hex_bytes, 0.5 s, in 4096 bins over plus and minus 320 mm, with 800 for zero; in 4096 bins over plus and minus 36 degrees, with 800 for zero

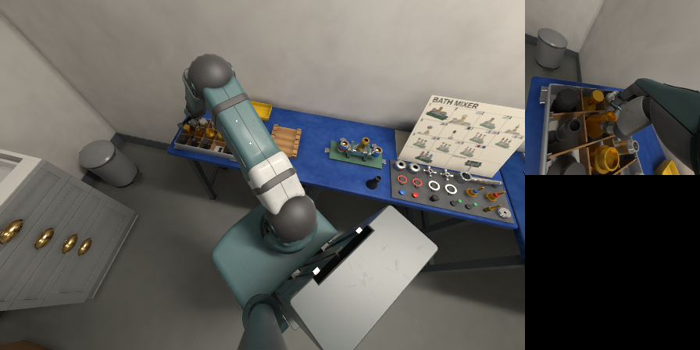R -322 765 673, -1 100 0, -55 0 84, 17, tips 14 29 124, 21 61 125, 4 62 125. Base. Head -38 62. Camera 856, 0 88 47, 100 0 0

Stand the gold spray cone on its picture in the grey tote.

8017FE869800800800F9F800800800800800800800800800800800800800800
